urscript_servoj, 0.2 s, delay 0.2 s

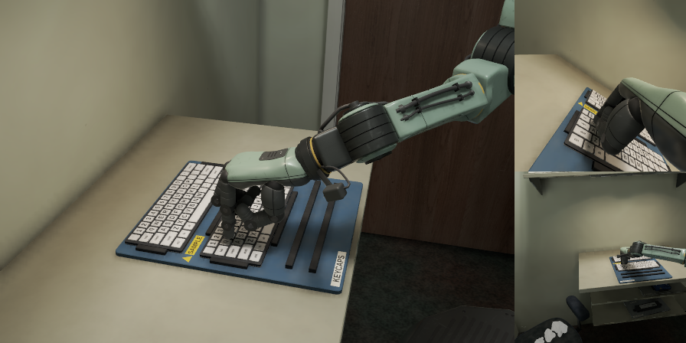R joints -75 20 69 -49 -57 69, 381 600 40, 28 18 -94, 88 35 33, 0, tips 27 52 97, 23 58 149, 8 52 90, -13 48 80. Torso joints 728. Base. Camera -91 1157 537, 53 -70 -47, -80 -61 0
servoj([-1.3021, 0.3478, 1.2107, -0.8577, -0.9863, 1.2118])
rq_move(255)
set_thumb([0.027, 0.052, 0.097])
set_index([0.023, 0.058, 0.149])
set_middle([0.008, 0.052, 0.090])
set_ring([-0.013, 0.048, 0.080])
set_torso([0.728])
set_base([0.000, 0.000, 0.0000])

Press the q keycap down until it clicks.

servoj([-1.3115, 0.2038, 1.5230, -0.7902, -1.1085, 1.0764])
set_thumb([0.027, 0.053, 0.097])
set_index([0.023, 0.057, 0.149])
set_middle([0.008, 0.053, 0.090])
set_base([0.000, 0.000, 0.0002])
